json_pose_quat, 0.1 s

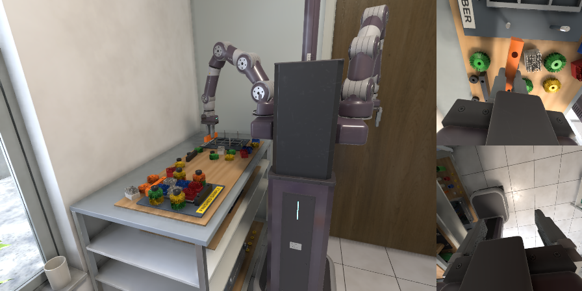R 306 -277 191, 0 0 -100, 0 -100 0, 94. L 178 538 119, 0 0 -100, -13 -99 0, 16. Base. Camera -1042 -30 494, 87 37 -31, 38 -92 -5
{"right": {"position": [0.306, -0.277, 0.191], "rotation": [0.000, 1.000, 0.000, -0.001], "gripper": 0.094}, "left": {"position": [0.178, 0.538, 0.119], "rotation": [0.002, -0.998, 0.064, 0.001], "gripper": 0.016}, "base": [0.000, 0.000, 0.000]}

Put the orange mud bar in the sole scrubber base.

{"right": {"position": [0.306, -0.276, 0.191]}, "left": {"position": [0.212, 0.506, 0.133], "rotation": [-0.003, -0.999, 0.050, 0.000], "gripper": 0.000}}
